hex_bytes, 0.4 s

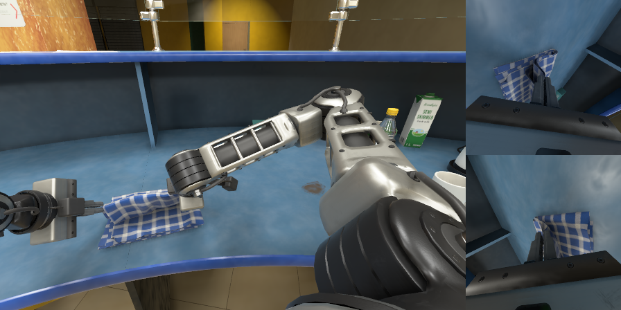R -111 330 439, -18 70 69, 18 72 -68, 4. L -316 331 374, 16 62 77, -17 -75 64, 2. Camera 408, 0 46 89, 100 0 0

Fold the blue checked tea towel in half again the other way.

834A3B85466C7FD80EF1C7E15B582F9EC7B2743FFB
